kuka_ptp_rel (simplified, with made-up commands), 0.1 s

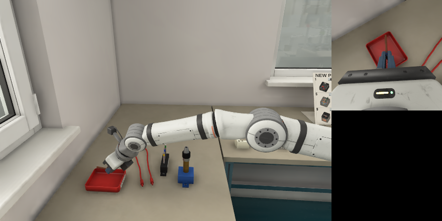R joints -12 74 33 -18 37 -151, 943 149 67, 63 -6 -78, -9 -100 0, 4. Torso joints 464. Camera 424 706 603, 42 -82 -38, -89 -45 -2

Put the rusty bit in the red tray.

PTP_REL {A1 0.05, A2 0.28, A3 0.05, A4 -0.08, A5 -0.32, A6 0.08}
GRIP(0.0)
